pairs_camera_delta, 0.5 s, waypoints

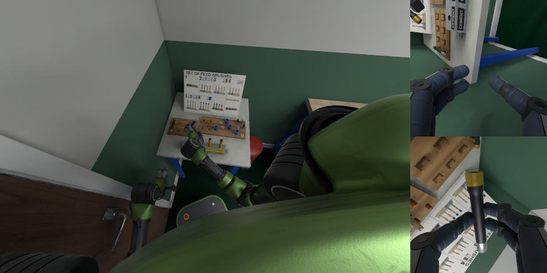R -86 -64 845, -29 -66 69, -67 -38 -64, 9, tips 0 -13 144, 12 13 146, -12 13 146. L -208 201 729, 5 -31 95, -4 95 31, 26, tips 0 22 145, 12 -21 147, -12 -21 147. Base. Head -22 60. Camera 845, 0 -50 -86

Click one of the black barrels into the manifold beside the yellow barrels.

R: position x=+15 y=+18 z=-28 rotation rx=+10.9 ry=+22.6 rz=-40.3 grip=-9 thumb thumb_x=+0 thumb_y=+28 thumb_z=-16 index index_x=+0 index_y=-26 index_z=-14 middle middle_x=+0 middle_y=-26 middle_z=-14 | L: position x=+0 y=+0 z=+0 grip=+1 thumb thumb_x=+0 thumb_y=+0 thumb_z=+0 index index_x=+0 index_y=+0 index_z=+0 middle middle_x=+0 middle_y=+0 middle_z=+0 | base forward=+0 left=+0 turn_left=+0.0 | head pan=+0.2 tilt=-0.1
